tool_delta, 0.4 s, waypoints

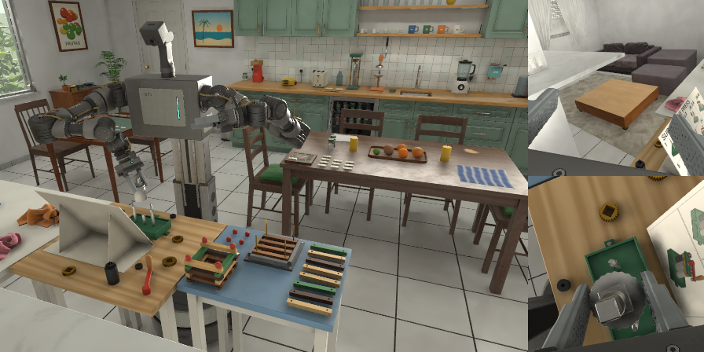R -543 658 1396, 41 88 -23, -48 0 -88, 50. L -222 310 1136, -94 7 -34, -29 37 88, 110. Base. Camera 880, 0 40 92, 100 1 0

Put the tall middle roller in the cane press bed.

R465499566501500499490 L500500500 B500500500
